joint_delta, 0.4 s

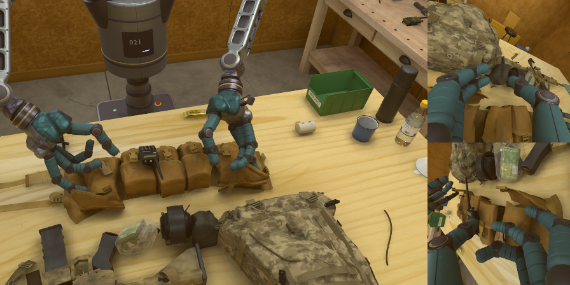R joints 24 63 3 57 36 54 37, 952 -271 121, 38 67 -64, 23 -74 -63, 36, tips 0 -70 232, 37 80 235, 0 -6 220, -37 -34 165. L joints 30 69 41 78 8 -13 50, 1083 118 177, 84 -34 -43, -9 -86 50, 48, tips 0 39 232, 37 -37 234, 0 -37 234, -37 -164 206. Torso joints 222. Camera 1791 -217 1036, -65 27 -71, 31 95 7

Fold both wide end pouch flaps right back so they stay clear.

R523515545494524452405499t500499500i500497499m500500500r500500499 L459509474441524529501501t500500500i500500500m500500500r500501500
